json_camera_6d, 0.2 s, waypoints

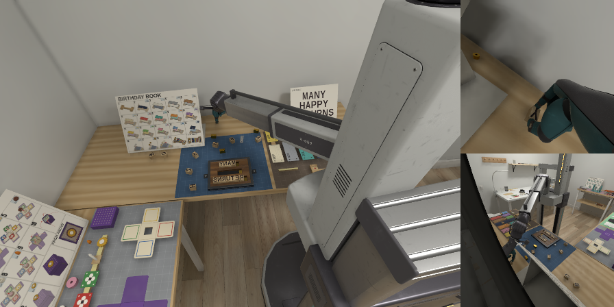R -78 -196 1314, -1 70 72, -6 -72 70, 5, tips 15 31 122, 16 68 123, 7 33 79, -8 29 72, -16 30 63. Base. Camera 848, -8 -69 -72
{"arm": {"position": [-0.078, -0.196, 1.314], "rotation": [-0.998, 0.037, -0.047, -0.059, -0.715, 0.697], "gripper": 0.005, "thumb": [0.015, 0.031, 0.122], "index": [0.016, 0.068, 0.123], "middle": [0.007, 0.033, 0.079], "ring": [-0.008, 0.029, 0.072], "little": [-0.016, 0.030, 0.063]}, "base": [0.000, 0.000, 0.000]}

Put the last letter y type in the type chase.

{"arm": {"position": [-0.078, -0.198, 1.287], "rotation": [-0.978, 0.143, -0.149, -0.207, -0.692, 0.691], "gripper": 0.000, "thumb": [0.017, 0.047, 0.116], "index": [0.018, 0.050, 0.119], "middle": [0.007, 0.032, 0.075], "ring": [-0.008, 0.028, 0.068], "little": [-0.016, 0.030, 0.060]}, "base": [0.000, 0.000, 0.000]}
